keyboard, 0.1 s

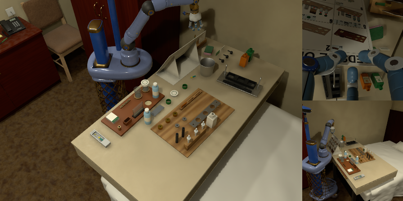R 285 1156 1771, 15 98 11, 88 -18 44, 23, tips 0 -20 147, 17 9 147, -17 10 147. Base. Camera 2332, -4 74 67, 100 5 0

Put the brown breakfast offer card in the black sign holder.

> d12 f5 w23 i1 e1 x1
